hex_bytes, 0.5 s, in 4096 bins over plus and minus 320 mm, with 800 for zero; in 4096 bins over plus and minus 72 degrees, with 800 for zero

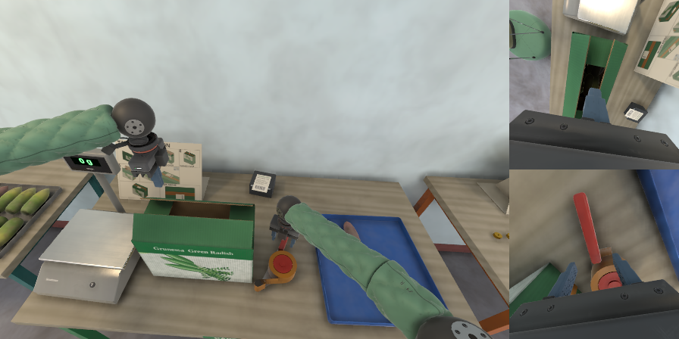R 132 833 487, 0 100 0, 91 0 -40, 65. L -266 480 462, 0 100 0, 6 0 100, 0. Base. Camera 915, 2 68 74, 100 -2 0

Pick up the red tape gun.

8037FC96F80080080067C8008037FE800800800FF2800800800
